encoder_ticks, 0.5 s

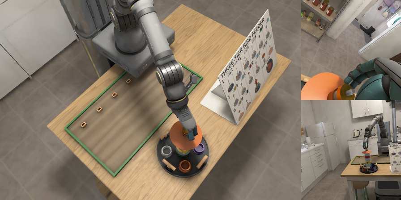R joints 26 19 -1 98 1 26 0, 526 -217 267, 0 0 -100, 89 -45 0, 34, tips 12 16 105, 20 62 105, 6 63 106. Torso joints 557. Base. Camera 652 -477 1001, -35 32 -88, 76 64 -7
2338,2260,2037,3169,2054,2341,2050,34,12,16,105,20,62,105,6,63,106,557,0,0,2048

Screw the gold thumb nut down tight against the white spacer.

2293,2259,1996,3171,2010,2340,2137,8,14,33,101,19,50,104,5,52,104,557,0,0,2048
